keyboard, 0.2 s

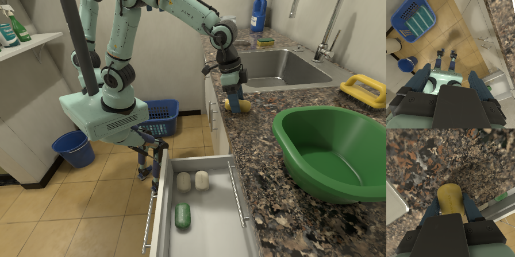R 132 334 525, 24 97 -9, -36 0 -93, 58. L -198 89 1081, 0 100 0, 73 0 -68, 94. Camera 1264, -4 64 77, 100 7 0

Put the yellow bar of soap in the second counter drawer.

R> x40
